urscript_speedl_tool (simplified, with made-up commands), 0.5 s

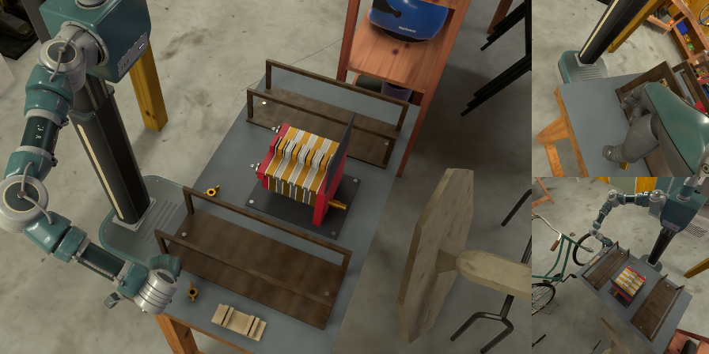R -246 1197 502, 9 100 2, -23 1 97, 45, tips 15 5 125, 15 88 125, 6 43 75, -10 40 66, -22 39 60. Base. Camera 2048, 0 82 57, 100 0 0

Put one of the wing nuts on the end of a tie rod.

speedl(in_tool([-0.100, -0.040, 0.025, 0.00, -0.31, 0.03]), a=5)
rq_move(135)
set_thumb([0.000, 0.000, 0.000])
set_index([0.000, 0.000, 0.000])
set_middle([0.000, 0.000, 0.000])
set_ring([0.000, 0.000, 0.000])
set_little([0.000, 0.000, 0.000])
set_base([0.000, 0.000, 0.002])
